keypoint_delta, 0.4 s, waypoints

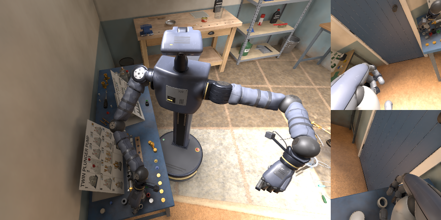R -177 1039 153, 9 99 -8, -51 -2 -86, 17, tips 17 24 106, 17 70 108, 6 43 74, -10 41 66, -22 39 59. L 371 706 184, 0 100 0, 74 0 67, 23, tips 17 -21 106, 16 -73 108, 6 -44 74, -10 -40 66, -21 -39 60. Base. Camera 1860, -3 77 63, 100 4 0

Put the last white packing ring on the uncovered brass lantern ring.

R498523496501499503497499495t500500500i500500500m500500500r500500500l500500500 L500500500503500503496500497t500500500i500500500m500500500r500500500l500500500 B500500500
